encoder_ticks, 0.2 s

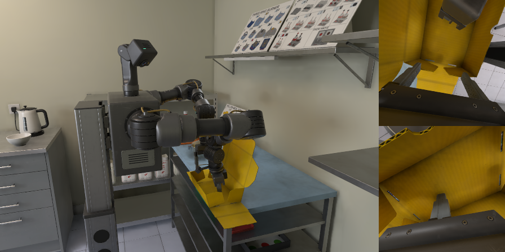R joints 90 4 -117 112 -64 -21 -151, 427 -44 865, 18 6 -98, 22 97 10, 0. L joints 101 19 -115 120 -58 -2 -83, 420 104 939, -1 -14 -99, -100 2 1, 99. Torso joints 775. Base. Camera -37 -1055 1479, 29 92 -25, 95 -30 -1
3072,2096,719,3326,1317,1813,331,0,3193,2265,738,3418,1384,2020,1105,99,775,0,0,2048

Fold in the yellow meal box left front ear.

3059,2096,712,3312,1326,1807,319,0,3184,2262,731,3414,1386,2006,1101,59,774,0,0,2048
